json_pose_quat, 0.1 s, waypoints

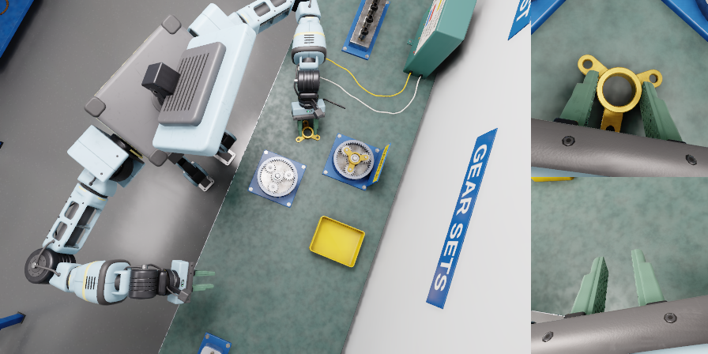R 512 -336 1040, 57 41 -71, 55 -83 -4, 26. L 445 263 879, 41 -42 -81, -71 -71 0, 43. Base. Camera 573 -127 2103, -12 13 -98, 78 63 -1
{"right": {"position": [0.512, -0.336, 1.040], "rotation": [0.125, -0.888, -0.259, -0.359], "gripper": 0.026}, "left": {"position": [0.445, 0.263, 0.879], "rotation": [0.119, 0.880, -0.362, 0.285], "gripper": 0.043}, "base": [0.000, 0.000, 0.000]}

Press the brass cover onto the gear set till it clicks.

{"right": {"position": [0.511, -0.336, 1.040], "rotation": [0.126, -0.887, -0.261, -0.359]}, "left": {"position": [0.451, 0.252, 0.925], "rotation": [0.125, 0.876, -0.369, 0.284], "gripper": 0.034}}
